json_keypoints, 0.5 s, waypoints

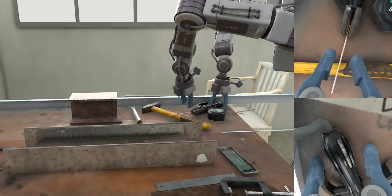R 274 -151 24, 5 6 -100, -82 57 0, 63. L 369 19 75, -2 -41 -91, -83 51 -21, 23. Base. Camera 75 1022 423, 41 -86 -31, -90 -43 0
{"right": {"points": [268.3, -158.2, 143.2, 307.9, -174.6, 23.7, 239.8, -127.2, 23.4]}, "left": {"points": [372.4, 67.8, 184.0, 351.7, 29.4, 70.2, 387.1, 7.6, 79.0]}, "base": [0.0, 0.0, 0.000]}

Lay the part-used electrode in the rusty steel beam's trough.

{"right": {"points": [280.9, -156.5, 145.3, 321.6, -179.1, 25.5, 250.1, -121.3, 25.7]}, "left": {"points": [372.4, 67.8, 183.9, 351.7, 29.5, 70.1, 387.1, 7.7, 78.9]}, "base": [-0.2, 0.0, 0.000]}
